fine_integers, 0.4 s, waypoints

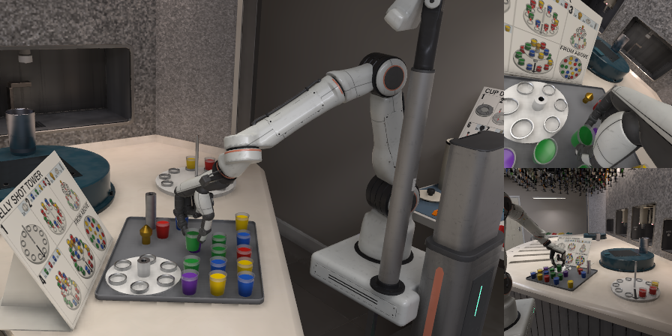R 333 494 92, 0 0 -100, 98 17 0, 19, tips 21 37 176, 21 93 178, 9 62 94, -14 58 84, -30 58 75. Camera -687 1247 719, 69 -64 -33, -66 -74 6
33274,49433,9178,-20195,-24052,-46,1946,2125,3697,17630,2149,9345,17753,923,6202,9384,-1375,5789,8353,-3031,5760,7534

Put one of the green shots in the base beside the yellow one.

40370,46676,13784,-20501,-23799,-31,465,2221,4857,17386,2273,8296,17485,923,6302,8984,-1474,6019,8024,-3031,5860,7235
